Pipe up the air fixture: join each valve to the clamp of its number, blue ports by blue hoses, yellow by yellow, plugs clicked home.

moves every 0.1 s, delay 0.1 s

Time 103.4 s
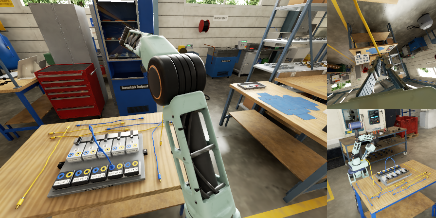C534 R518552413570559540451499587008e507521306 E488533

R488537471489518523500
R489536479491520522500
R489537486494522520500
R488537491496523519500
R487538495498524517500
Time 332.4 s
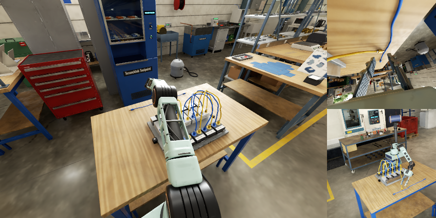C540 R516648472551567554427500569044e501571354 E471540

R509489499494485504500
R511495499492480505500
R510501498491478506500
R509506498493478504500
R507508499495480503500
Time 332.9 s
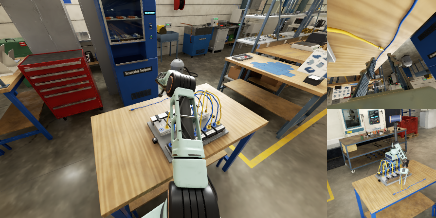C540 R520645471528577558410500543044e516559352 E471540

R504508499497486502500
R502507500498492501500
R500505499
R500503500
hold
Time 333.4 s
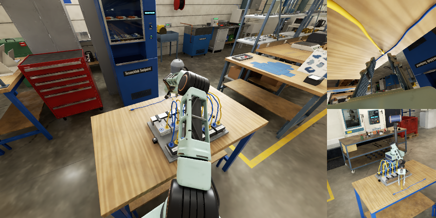C540 R522649471515580558403500525044e527559351 E471540

hold
hold
R500507500500500500493
R499514501499499500484
R498518501
R499518501
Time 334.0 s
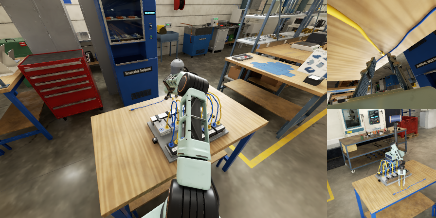C540 R522652471515580558403500525037e527561352 E471540

R499514501500500500500
R500509500499500500484
R501504500
R501501501
R501501503
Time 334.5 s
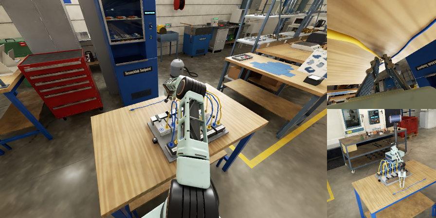C540 R521658471514581557403500524012e526566353 E471540

R502502505
hold
hold
hold
R500500500501500500488
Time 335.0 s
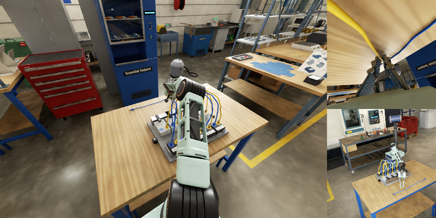C540 R522659473514581557403500524012e527567354 E471540

R500500501
R499500501500500500500
hold
R500500500
hold
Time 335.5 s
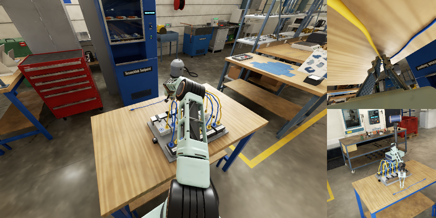C540 R522659473514581557403500524008e526568354 E471540

hold
R500491500
R500479499499501500500
R500463493497505501500
R501452487495510502500
R501447480493514503500e496476491
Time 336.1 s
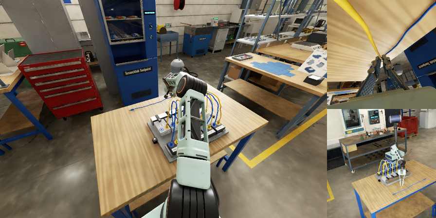C540 R522647471516582555404500529008e526563352 E471540

R501446474491518504500e494479491
R503448469489520505500
R503448466489521506500
R504451463489521507500
R505454460489521508500
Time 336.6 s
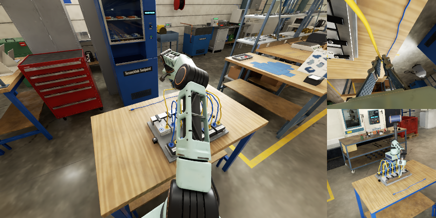C540 R523618455523591533420499560008e524550347 E471540

R506457457489521509500
R508458455490521510500
R509461454491519511500
R511464451491518511500
R512468448492516512500
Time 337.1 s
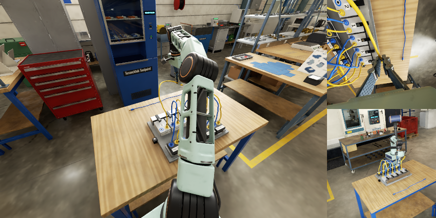C540 R527595432513599510447499585008e526540340 E471540

R512471447493514512500
R512474446494513512500
R512477444494512512500e523471456
R513481443495510512500
R514484443495509512500
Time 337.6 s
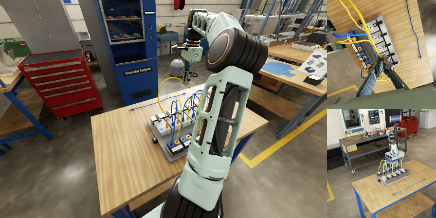C540 R533581402493600499469499595008e538522319 E471540

R513487442495509513500
R514491441496509513500
R515496442496510513500
R515502441497511514500
R515512444497513516500
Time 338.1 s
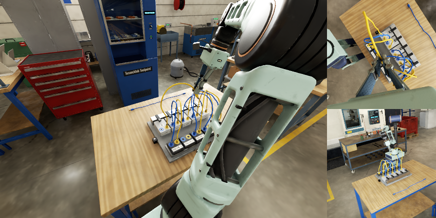C540 R540576371469595497487499599008e538509292 E471540

R515521449498516517500
R512535464500520517500
R509547478501523516500
R505554493502524514500
R501557506502523511500
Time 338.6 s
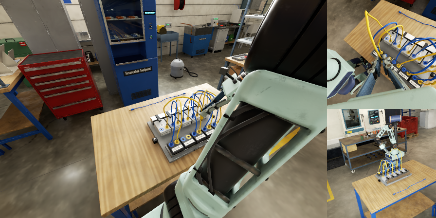C540 R545594351443581514524500597008e533505278 E471540

R496559513503521508500
R493557516503518505500e529509505
R490551516502513503500
R490544514501508501500
R492532510501504500500
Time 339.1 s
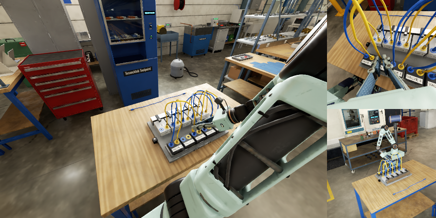C540 R541626359441571537554501584008e552512283 E471540

R495520505
R498509501
R499503501500500499500
hold
hold
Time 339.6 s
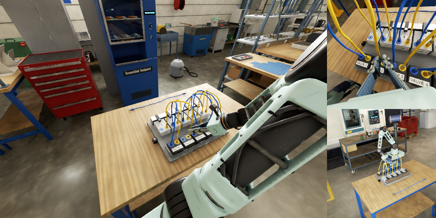C540 R540632361442572539555500583008e556514285 E471540

hold
R498504501
R496507501
R497507501
R499506500
R500505500
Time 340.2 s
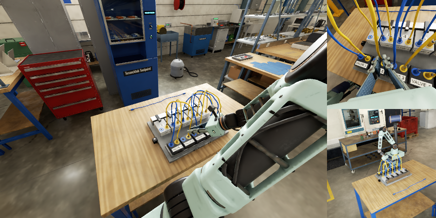C540 R539634361442572538555500583008e557515286 E471540

R500504500
R500504500
R500504500
R500504500
R500505500
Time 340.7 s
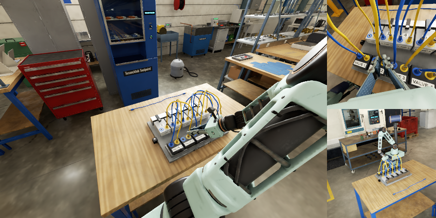C540 R539637361442571539555500583008e559516287 E471540

hold
hold
hold
R500504500
R500507500
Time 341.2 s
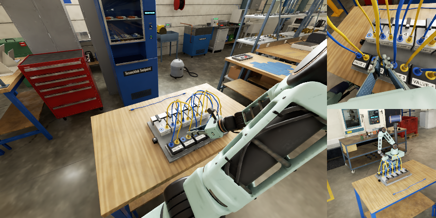C540 R539638361442571539555500583008e560517287 E471540

R500508500
R500508500
R500509501
R500509500
R500509500
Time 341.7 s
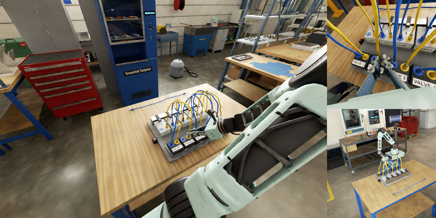C540 R539639361441570539555500584008e563518288 E471540

hold
hold
R500506500
R500502500
R500500500
R500499500
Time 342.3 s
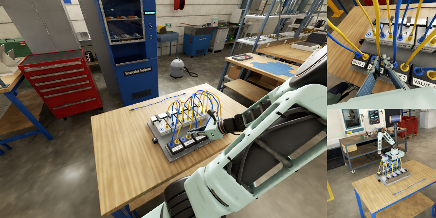C540 R539639361441571539555500583008e562518287 E471540

R500498500
hold
hold
R500499500500500500512
R500500500
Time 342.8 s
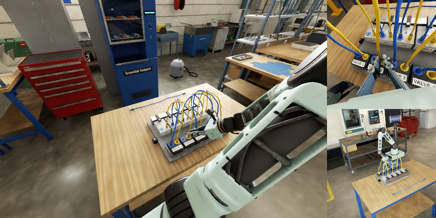C540 R539639361442572538555500583008e561517287 E471540

hold
hold
hold
hold
hold
R506494496
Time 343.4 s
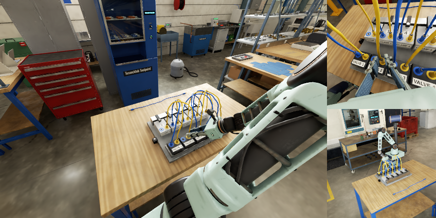C540 R539639361442572538555500583021e561517287 E471540

R513487491
R524476485
R532467481
R532458482498500497500
R529451487495500493500
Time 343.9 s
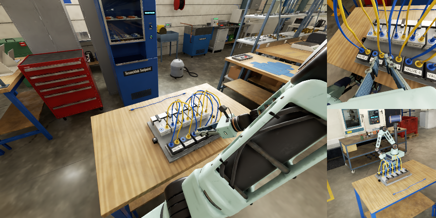C540 R552625353444573538556500583021e551511280 E471540

R519446498492500488500
R509444509489501485500
R497446519488502483500
R488450526487502481500
R480455532486503481500
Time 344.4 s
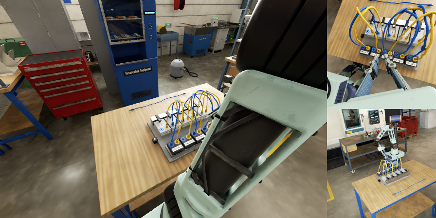C540 R555596359469592522558500582021e527504277 E471540

R474461536487504482500
R468468538489506485500
R462474539490508488500
R457483537492510491500e517510535
R453492535495513494500e513512538
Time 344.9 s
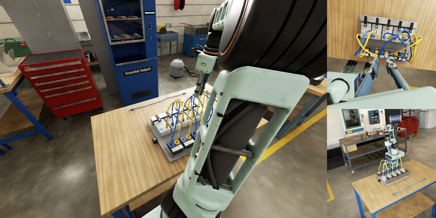C540 R537579378497600502568500574021e530507290 E471540

R449502531497516497500
R446510526498518499500
R445519520499521500500
R446526514500524500500
R450531505499527500500
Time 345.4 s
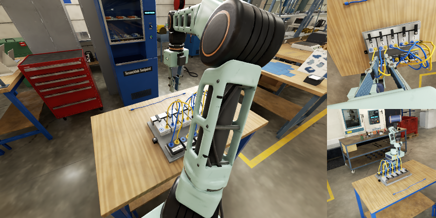C540 R509586391501600498589500545021e528513307 E471540

R451536499497529500500
R455539495496529499500
R458540491494530499500
R459541487493530501500
R461540487493530502500e491513519
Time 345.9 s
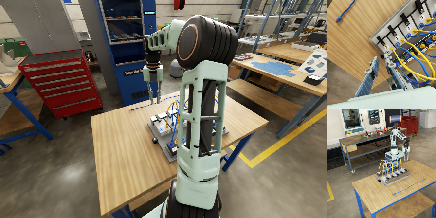C540 R484607388499599488600500491021e519518319 E471540

R463536488493527502500
R465529490494522503500
R473518494496514502500
R483507498498506501500
R492501500
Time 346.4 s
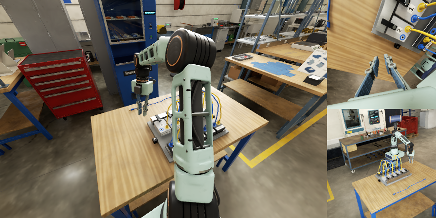C540 R468620384492598480591499458021e514524326 E471540

R497500500
hold
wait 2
B500498500
B500493499
B499487499
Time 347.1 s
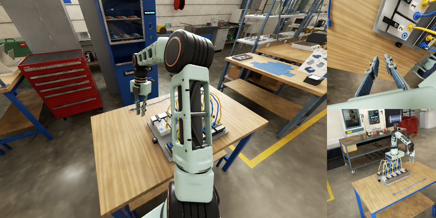C540 R468620384491598480591500458021e515524326 E471540

B499482498
B499478498
B499475497
B499471497
B499468497
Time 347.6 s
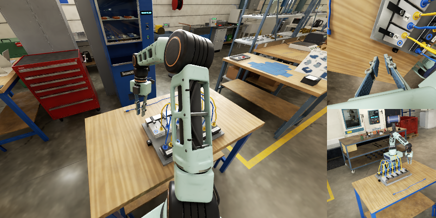C540 R468620384491598480591500458021e516524327 E471540

R500500500500501500500 B499465496
B498464496
R500500500 B498463496
B499464496
B499464496
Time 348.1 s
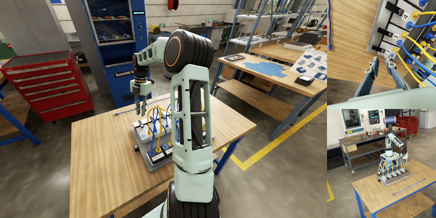C540 R468620384491598480591500458021e516524327 E471540

B499466497
B498468497
B499471497
B499474497
B499478497
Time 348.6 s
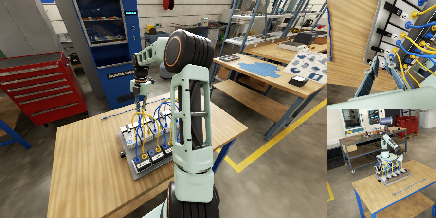C540 R468620384491598480591500458021e514524326 E471540

B499482498
B500488499
B500493499
hold
hold
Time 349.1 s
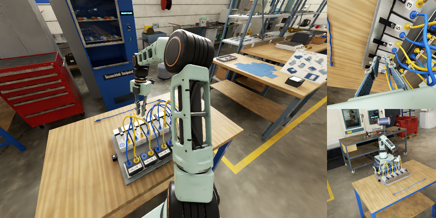C540 R468620384491597480591500458021e514524326 E471540

R500500500
hold
hold
R493497502499501500500
R484495506498503501500
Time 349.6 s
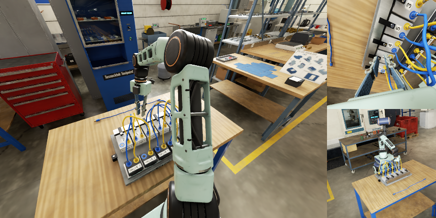C540 R468620384491598480591500458021e514524326 E471540

R470499512495508503500
R459505516491513505523
R451512518488517508500
R449517518488520510500
R449519518488522512500
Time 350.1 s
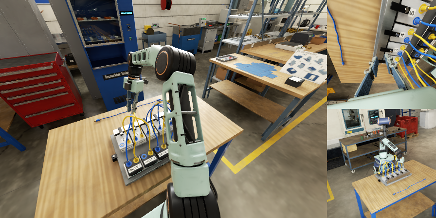C540 R447622392476592469579499439035e505541341 E471540

R449520519489522512500
R450520520491521512500
R449520521493520512500
R449519522495519512500
R450520522496518511500
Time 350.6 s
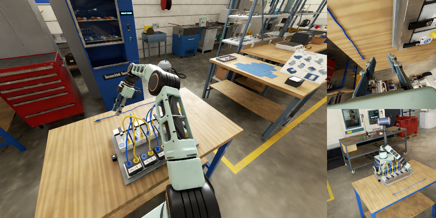C540 R420632403446578468551499414044e498562351 E471540

R452522522497517510500
R453525521498516509500
R459527518499514508500
R468527514499511506500
R481521509500507504500
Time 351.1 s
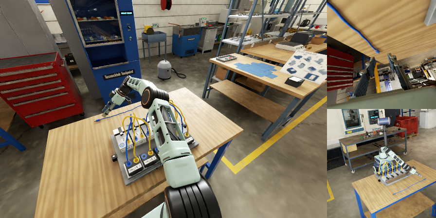C540 R396645413428566481525499403044e489580353 E471540

R491514505501504502500
R497506502
hold
R500501501
hold
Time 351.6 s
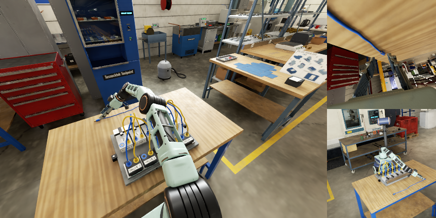C540 R392651415425564484521500402044e488583353 E471540

hold
hold
R498506500500502500493
R495512499500504500489
R494515499500504500500
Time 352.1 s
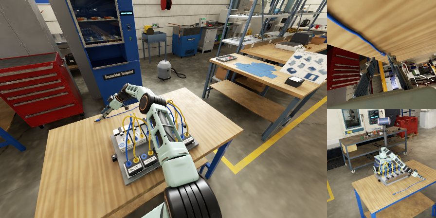C540 R391653415425564487518500402033e488582353 E471540

R494514500500504500500
R496512500500503500500
R498508500
R500504500
hold
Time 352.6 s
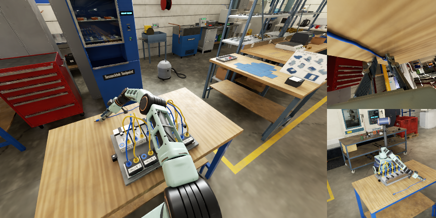C540 R389658415424564490513500401033e488584354 E471540

R500503500500500500467
hold
hold
hold
hold
R500501500
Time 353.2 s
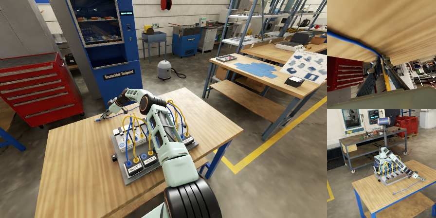C540 R390658415424564490513500401005e488584354 E471540

hold
hold
R500493500
R502483498500499498500e504485498
R508471488501496491500e502465494
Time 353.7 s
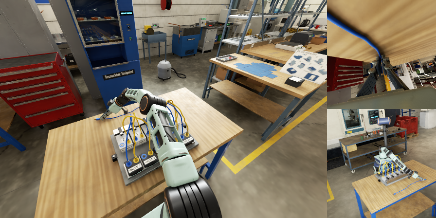C540 R390657415424564490514500401005e489581353 E471540

R516465475503493483500e497445486
R523465465505491477500
R527471459506490473500
R528474457507489472500
R528475455509488471500
